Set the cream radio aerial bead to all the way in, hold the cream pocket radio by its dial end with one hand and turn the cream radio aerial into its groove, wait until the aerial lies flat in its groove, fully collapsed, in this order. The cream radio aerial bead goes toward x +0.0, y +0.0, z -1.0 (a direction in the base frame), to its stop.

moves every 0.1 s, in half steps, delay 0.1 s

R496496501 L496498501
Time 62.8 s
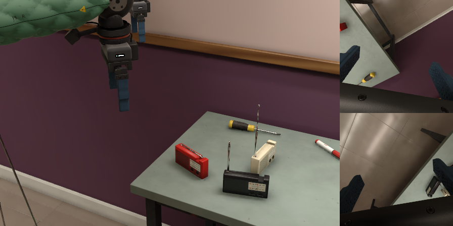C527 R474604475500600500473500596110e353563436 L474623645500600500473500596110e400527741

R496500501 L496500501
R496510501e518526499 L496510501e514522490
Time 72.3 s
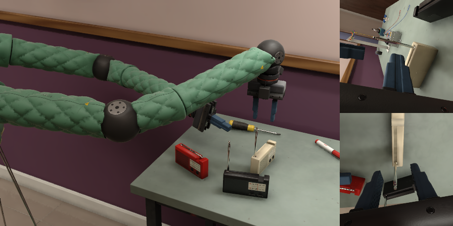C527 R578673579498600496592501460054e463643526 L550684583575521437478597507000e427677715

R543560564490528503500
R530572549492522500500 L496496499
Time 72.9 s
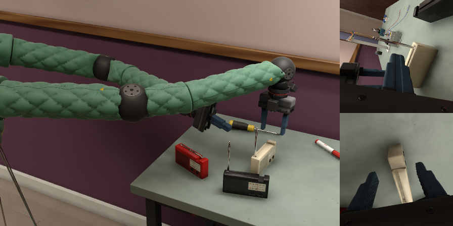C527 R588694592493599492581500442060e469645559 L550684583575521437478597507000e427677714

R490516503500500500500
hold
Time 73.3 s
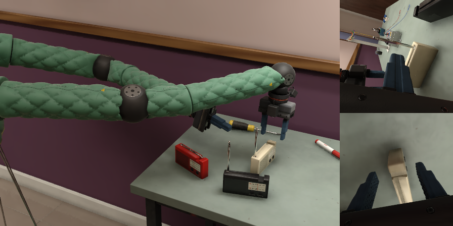C527 R589698593493599491581500442060e469647562 L550684583575521437478597507000e427677714

hold
R489498499 L497498499
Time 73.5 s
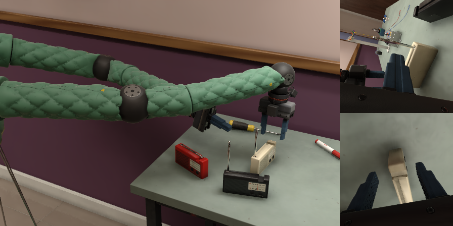C527 R589698593493599491581500442060e469647562 L550684583575521437478597507000e427677714

R487512500 L504508486499500498500
R487526500501500497494 L514520471499500496500
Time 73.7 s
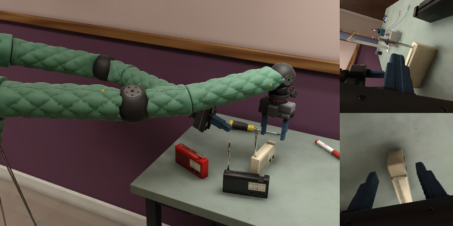C527 R589699593493599491581500442060e469647562 L551685582575521437479597507000e427677714

R487534500 L524526457497502497500
R489530499500500500482e501502556 L535524450497504497500e514506416
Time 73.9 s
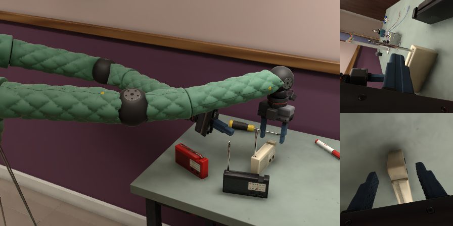C527 R588704592494599492581500442054e469651559 L554689577575519436480598506000e428680706

R490518503 L538518448497506497500
R492504500499500498478 L539516450497506497500
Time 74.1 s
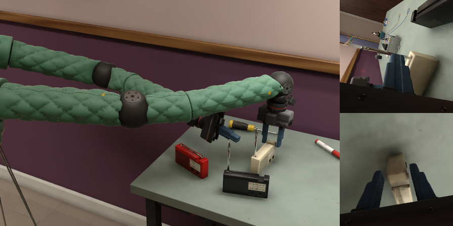C527 R588707592494599491581500442042e469651560 L558691572574518435481598505000e429681703

L538504459497504497500
R487498500 L533504465
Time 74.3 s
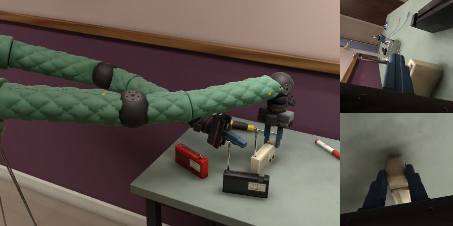C527 R589707593494599491581500442030e469650560 L562692567572516433482598505000e430678695

L526500475499502498500
R490498501 L515500487
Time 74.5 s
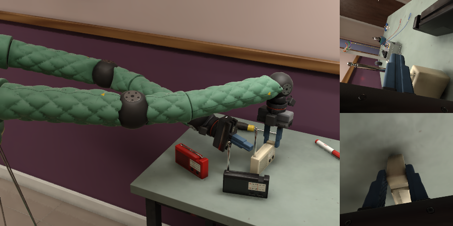C527 R588707593494599491582500442030e469651559 L567693563572515432483598504000e433672685

L503496497
hold
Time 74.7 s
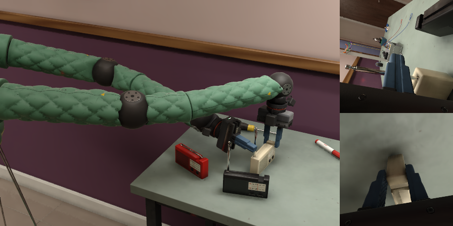C527 R588707593494599491582500442030e469651559 L569693563572515432483599504000e433669684

hold
L491500497
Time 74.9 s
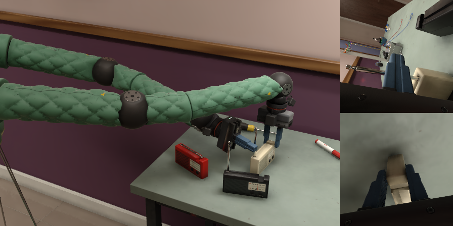C527 R588707593494599491582500442030e469651559 L569692563572515432483599504000e433669684

L493500498
L499500504501496502500
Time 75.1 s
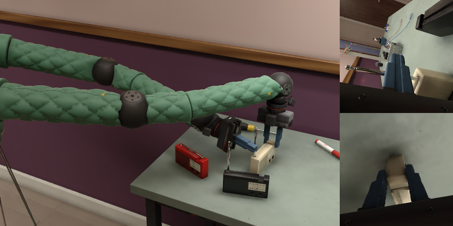C527 R588707593494599491582500442030e469651559 L569692563572515432483599504000e433669683

L505498515503490501500
L509498522504488499500
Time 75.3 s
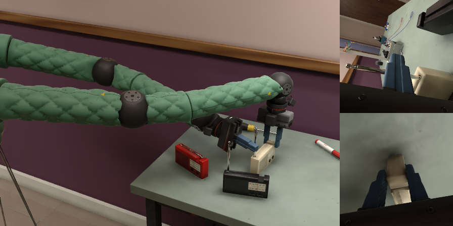C527 R588707593494599491582500442030e469651559 L570692564573516434483598504000e433669683

L513496527504486499500
L518496536505484496500
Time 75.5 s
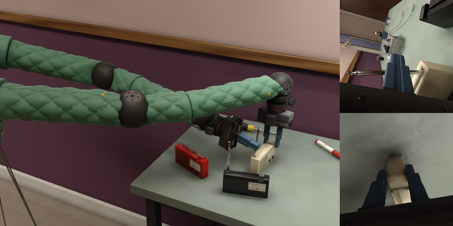C527 R588707593494599491582500442030e469651559 L572692566576516438483598505000e432673683

L521504542505484496500
L524514545506484498500
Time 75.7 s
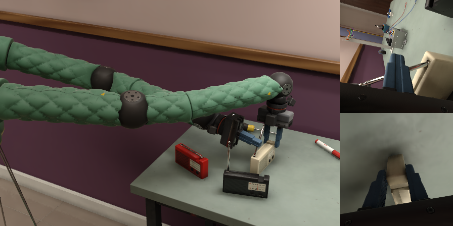C527 R588707593494599491581500442030e469651559 L575692572581517444484598506000e430680682

L521520542506484498500
L513530536504488499500
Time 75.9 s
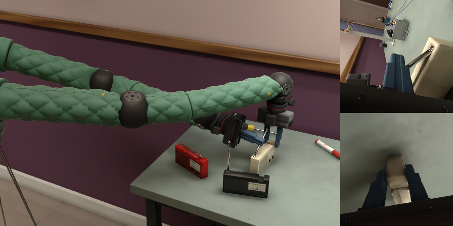C527 R588707593494599491581500442030e469651559 L578694575583518447484598507000e430681681

L506530525503492497500
L502524514
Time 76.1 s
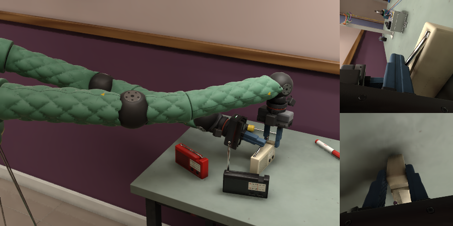C527 R588707593494599491581500442030e469651559 L579697579585518451484598508000e429685680

L497518505500498500500
hold
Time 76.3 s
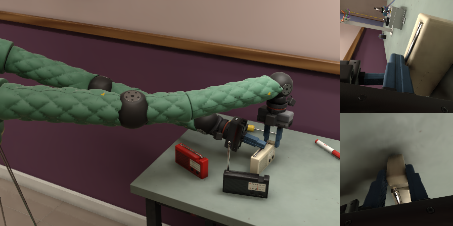C527 R588707593494599491581500442030e469651559 L580700580586517452485598509000e428688679

hold
L494500500
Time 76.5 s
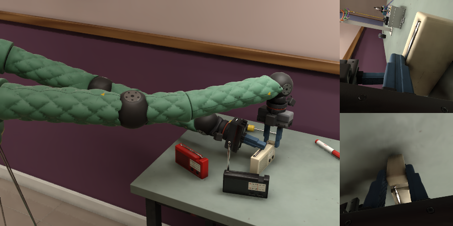C527 R588707593494599491581500442030e469651559 L580700580586517452485598508000e427688678

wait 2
L493502498
L493506498
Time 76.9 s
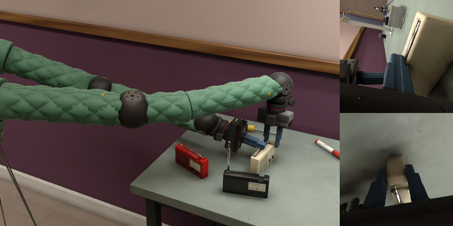C527 R588707593494599491581500442030e469651559 L580700580586517452485599508000e427689678

hold
hold
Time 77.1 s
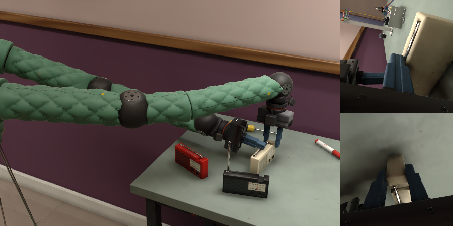C527 R588707593494599491581500442030e469651559 L580700580586517452485599508000e427689678

R490498501500498500518 L492490500
R489498499500496500530 L487474504501502502500
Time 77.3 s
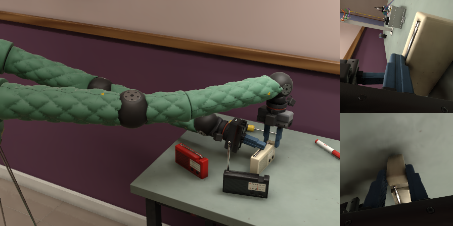C527 R588707593494599491582500442030e469651560 L580700580586517452485599508000e427689678

R489494499 L462464514501506502500
R490482501 L434466524501510504522
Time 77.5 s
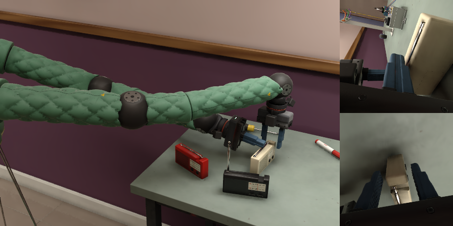C527 R588707592494599491582500443057e469651559 L579697580586517452485598509000e428688680

R490456503 L411474536504516505500
R490432501 L400474541504518505540
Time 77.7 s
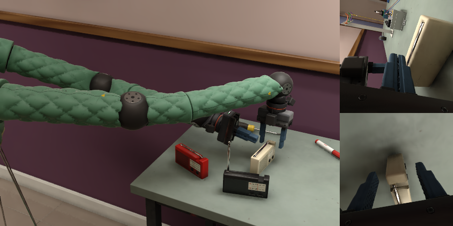C527 R588704593494599491583500444060e469650558 L569694585583520447484598511022e427688698

R490410501 L402480541504518505533
R489404499 L412482533504518505520
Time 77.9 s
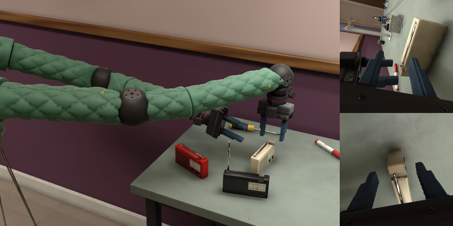C527 R588695592495599491582499443060e469646557 L558692590579522443483598513055e425687711

R492414500 L434486524502514506500
R492436500 L455492518501510504500
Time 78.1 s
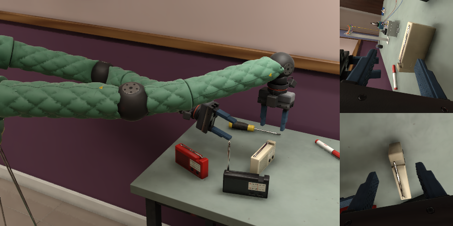C527 R588687592495599491582499443060e469643557 L552690592576523440482597514061e424685716

R492464500 L477496507
hold
